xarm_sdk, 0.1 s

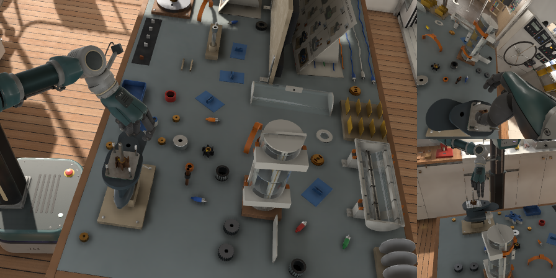R 500 -319 283, 1 -1 -100, 91 -42 1, 57, tips 15 11 124, 24 82 125, 6 83 125, -10 40 66, -21 39 60. Camera 596 -1042 1163, 9 62 -78, 100 -3 9
arm.set_servo_cartesian([500.0, -318.9, 282.5, 179.4, 0.5, 64.9])
arm.set_gripper_position(504)
arm.move_thumb(14.9, 10.6, 124.3)
arm.move_index(24.1, 82.4, 125.1)
arm.move_middle(6.0, 82.6, 125.4)
arm.move_ring(-9.8, 40.3, 65.7)
arm.move_little(-21.2, 39.0, 59.8)

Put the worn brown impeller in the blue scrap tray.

arm.set_servo_cartesian([473.9, -354.5, 290.4, 179.6, 0.9, 71.1])
arm.set_gripper_position(508)
arm.move_thumb(15.1, 10.2, 124.3)
arm.move_index(24.3, 82.0, 125.1)
arm.move_middle(6.0, 82.4, 125.4)
arm.move_ring(-9.8, 40.5, 65.8)
arm.move_little(-21.6, 39.7, 59.1)
